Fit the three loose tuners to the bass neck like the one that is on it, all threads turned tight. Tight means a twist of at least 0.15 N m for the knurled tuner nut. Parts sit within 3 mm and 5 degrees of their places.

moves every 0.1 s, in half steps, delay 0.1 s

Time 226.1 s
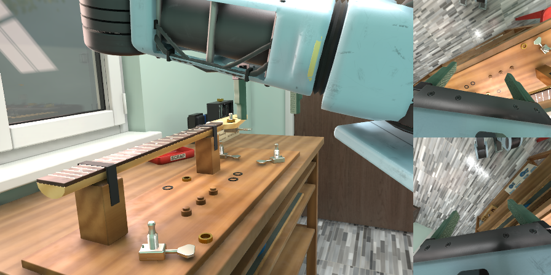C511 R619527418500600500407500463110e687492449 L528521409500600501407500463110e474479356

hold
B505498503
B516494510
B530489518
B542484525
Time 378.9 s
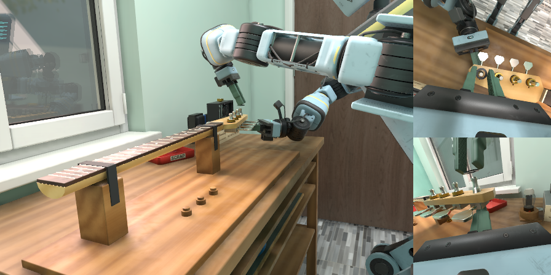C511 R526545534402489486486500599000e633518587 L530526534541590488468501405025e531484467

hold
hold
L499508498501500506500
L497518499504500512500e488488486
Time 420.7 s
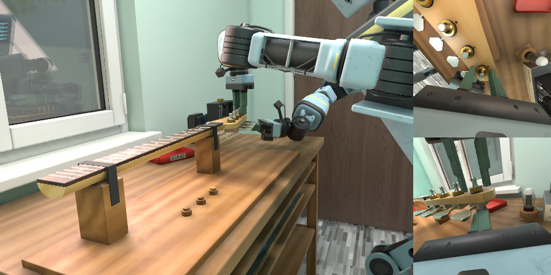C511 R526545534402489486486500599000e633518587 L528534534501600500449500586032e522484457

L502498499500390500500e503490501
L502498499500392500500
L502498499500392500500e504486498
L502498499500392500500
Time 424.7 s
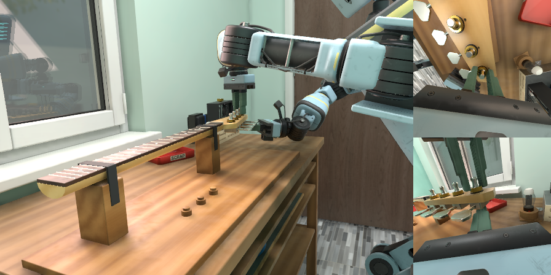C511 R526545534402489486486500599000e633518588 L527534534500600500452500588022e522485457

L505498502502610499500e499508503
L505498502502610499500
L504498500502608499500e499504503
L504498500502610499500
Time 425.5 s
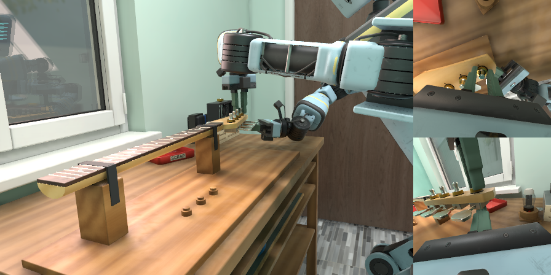C511 R526545534402489486486500599000e633518587 L527534534500600500592500540022e522488458

hold
hold
L502498499499500498500
hold
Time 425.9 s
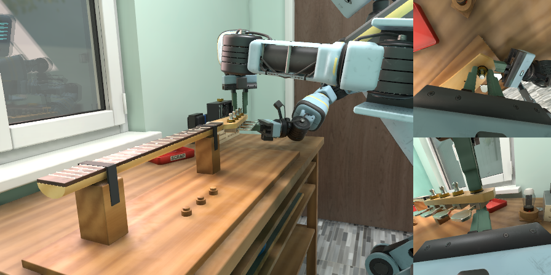C511 R526545534402489486486500599000e633518587 L528534534500600501599500512022e521489457

hold
L502498499500478500510
L502498499500452500500e500492500
L502498499500426500500
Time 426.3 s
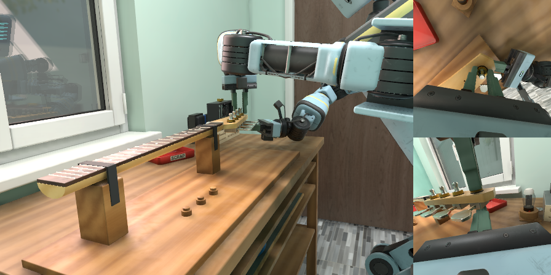C511 R526545534402489486486500599000e633518587 L528534534500600501598500519029e522489458

L502498499500408500500e502492499
L502500499499400498500
L502498499500398500500e502492499
L501500497500398500500
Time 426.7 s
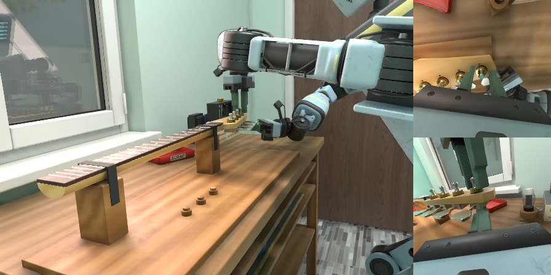C511 R526545534402489486486500599000e633518587 L528534534500600501567499574032e522487458

L501498497500396500500e501488497
L502498499500396500500
L502498499500398500500
L504500498499398498500e502492499
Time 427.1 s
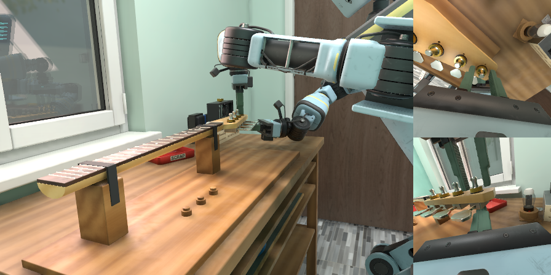C511 R526545534402489486486500599000e633518587 L528534534500600501495499600032e522485457

L502500499499396498500
L502498499500398500500
L502498499500398500500e502488499
L502498499498396501500
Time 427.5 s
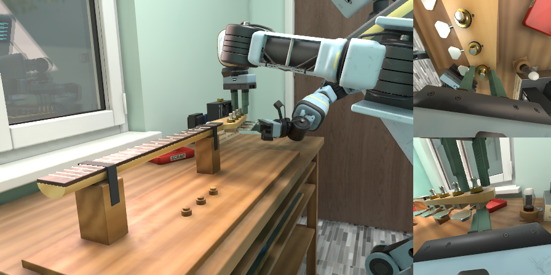C511 R526545534402489486486500599000e633518587 L528534534501600501426500568032e522484457

L502498499498398501500
L502500499500398500500e503490501
L502498499500398500500
L502498499500396500500e504488498
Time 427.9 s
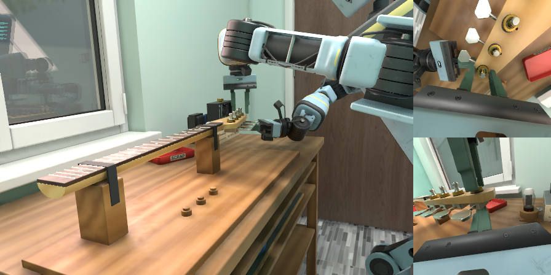C511 R526545534402489486486500599000e633518587 L528534534500600500400500496032e523482457

L502500499500398500500
L502498499500398500500e504488498
L502498499500396500500
L502498499500398500500e506482499
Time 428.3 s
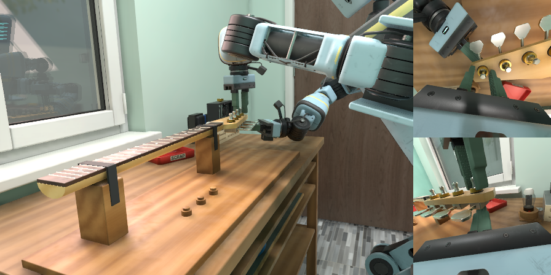C511 R526545534402489486486500599000e633518587 L528534534500600501432501427032e524479457

L502500499500396500500
L500498500500398500500
L500500500500398500500e506486499
L500500500500396500500
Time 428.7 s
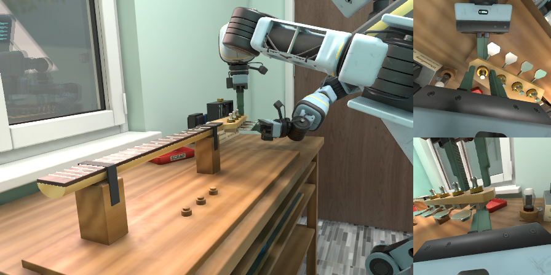C511 R526545534402489486486500599000e633518587 L528534534500600501503501400032e525477457

L502498499500396500500
L502498499500398500500e509482500
L502498499500406500500
L502498499500440500500
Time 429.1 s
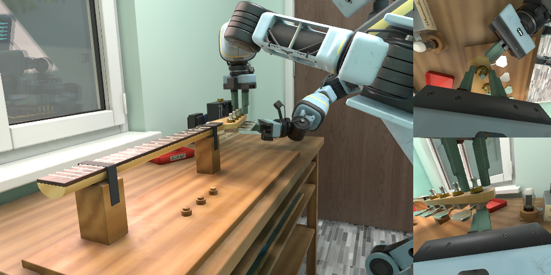C511 R526545534402489486486500599000e633518587 L528534534500600501573500431032e527473457

L502500499500478500500
L502498499
hold
hold
hold
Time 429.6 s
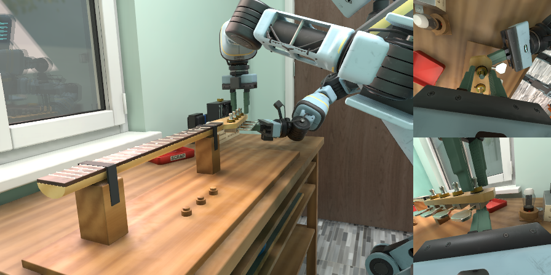C511 R526545534402489486486500599000e633518587 L528534534500600500589500453032e527472457

L502502499
L502504499
hold
hold
hold
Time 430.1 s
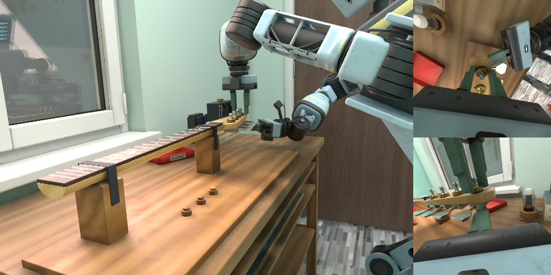C511 R526545534402489486486500599000e633518587 L528535534500600501588500453032e527472458

L500500500500522500468
L500500500500546500500
L501498497500572500500e496506497
L501498497503592501500
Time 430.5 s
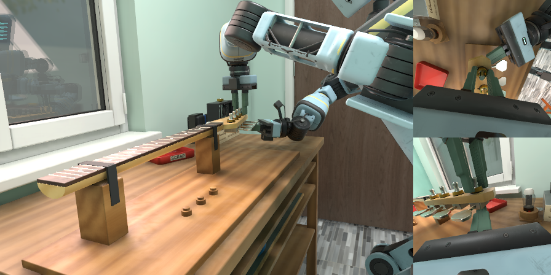C511 R526545534402489486486500599000e633518587 L528535534501600500575500434023e527474458

L499498498503600501500
L500498500500600500500e496512500
L500498500501602502500
L500498500501602502500
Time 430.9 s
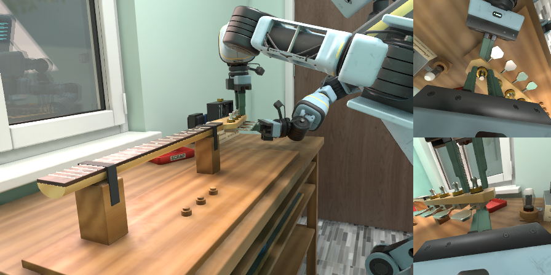C511 R526545534402489486486500599000e633518588 L528535534501600500510500400023e525476457

L500498500501602502500e496512500
L501498502503602501500
L501498502502602499500
L502498504502600499500e498508501
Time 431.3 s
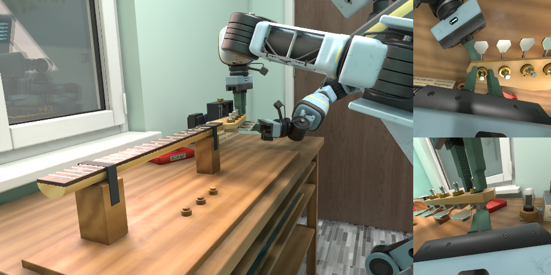C511 R526545534402489486486500599000e633518588 L528535534500600500437500422023e524479457

L502498504502600499500
L502498504503600501500
L503498505504602498500e496512502
L505498504504602498500
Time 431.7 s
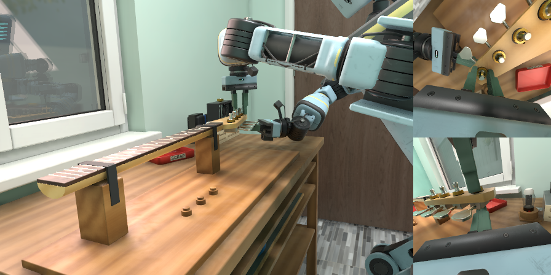C511 R526545534402489486486500599000e633518588 L528535533500600500401500488023e523482457

L505498504504602498500
L505498504502602499500e500506500
L505498502502602499500
L504498500501604502500
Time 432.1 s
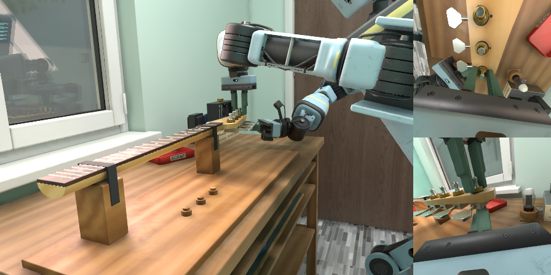C511 R526545534402489486486500599000e633518588 L528535534501600500420500559022e522484457

L504498500500604500500e500506500
L504498498500604500500
L502498499500606500500
L500498500500596500500e500506500
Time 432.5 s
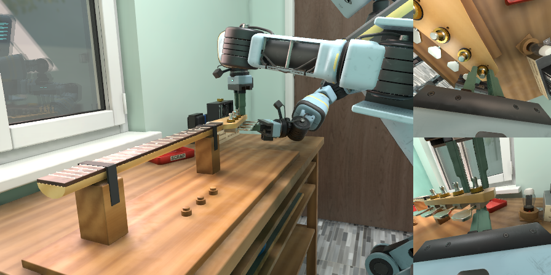C511 R526545534402489486486500599000e633518588 L528535534500600500484500599023e522486457

L500498500502562499500
hold
hold
L503498501
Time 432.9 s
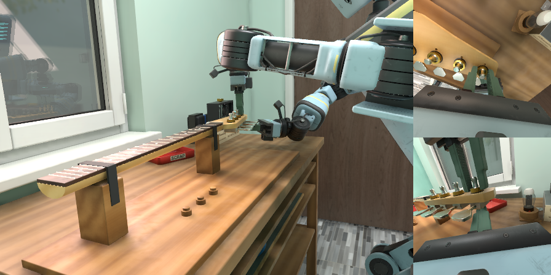C511 R526545534402489486486500599000e633518588 L528535534501600500520500598022e522487457

L503498501501504502500
L503498501501516502500
L503498501500530500500
L501498502500546500500
L501498502502556499500
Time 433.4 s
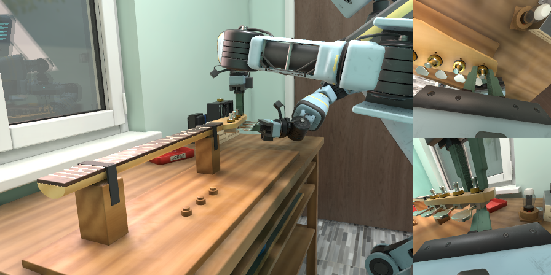C511 R526545534402489486486500599000e633518588 L528535534500600500531500595022e522487457

L503498501502540499500e499500498
hold
hold
hold
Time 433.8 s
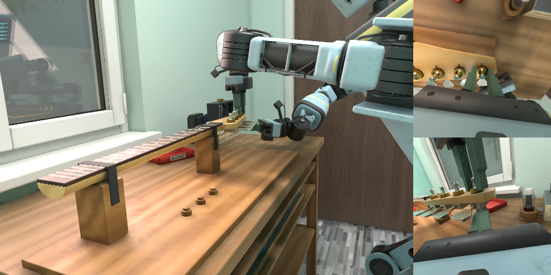C511 R526545534402489486486500599000e633518587 L528535534501600500555499584023e522487457

R502504499 L503498501501502502517
R502514499
R502516499 L503498501500502500500
hold
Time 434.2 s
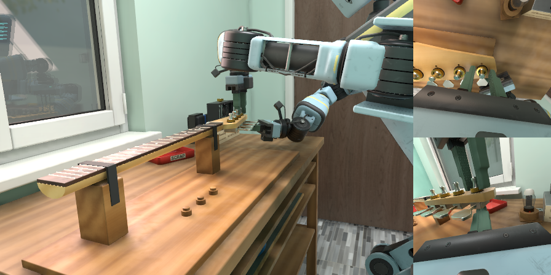C511 R526546534402487486486500599000e633519587 L528535534500600501555500583038e522487458

hold
hold
hold
hold
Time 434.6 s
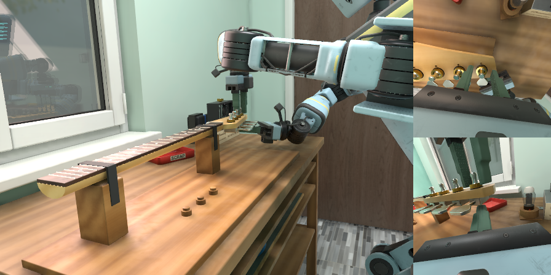C511 R526547534402487486486500599000e633520587 L528535534500600500556500583040e522487458

R500502500
hold
hold
L498500501
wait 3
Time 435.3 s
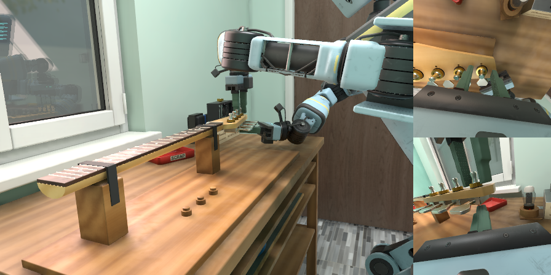C511 R526547534402488486486500599000e633520587 L528535534500600500556500583040e522487458

R510500502500500500540 L500490500500500500520
R524500503 L501476497
R548500507 L509454487
R568498510 L520434474
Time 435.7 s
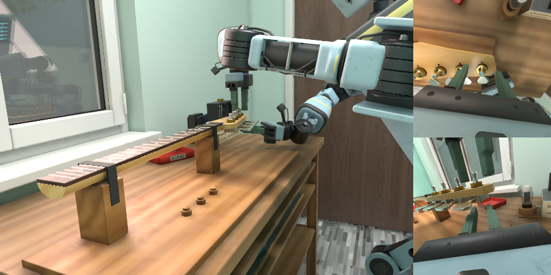C511 R530548535402488486486500599029e635520588 L528531534500600500556500583060e522486458

R581498513500500500500e566490520 L534422453e489452465
R585500513 L543422440e486450451
R590498513 L534442449
R590500513 L522466468
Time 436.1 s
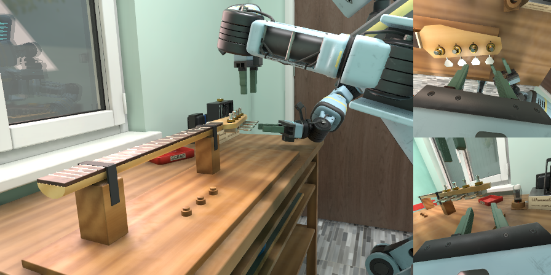C511 R548547537402488486486500599040e649519592 L535515523500600501556499583060e520477450

R566502511 L512486487
R539500505 L503496496
R516500501
hold
